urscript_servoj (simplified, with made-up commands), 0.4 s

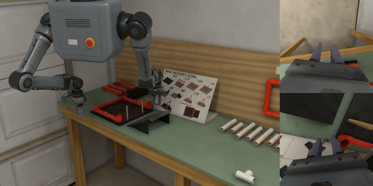R joints 20 -4 -12 62 0 -81 7, 527 -142 75, 1 0 -100, -9 100 0, 33. L joints -47 11 -4 125 -21 -77 -12, 149 226 109, 0 0 -100, 68 73 0, 32. Torso joints 714. Base. Camera -1235 -798 873, 85 38 -36, 39 -92 -4
right: servoj([0.3408, -0.0691, -0.2033, 1.0745, -0.0003, -1.4166, 0.1201])
right: rq_move(166)
left: servoj([-0.8227, 0.1851, -0.0634, 2.1884, -0.3634, -1.3358, -0.2118])
left: rq_move(168)
set_torso([0.714])
set_base([0.000, 0.000, 0.0000])

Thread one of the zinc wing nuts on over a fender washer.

right: servoj([0.2185, -0.0277, -0.2352, 1.4138, -0.0410, -1.5031, 0.0761])
right: rq_move(174)
left: servoj([-0.6947, 0.2502, -0.2031, 2.2412, -0.2492, -1.4378, -0.1633])
left: rq_move(202)
set_base([0.000, 0.000, -0.0001])
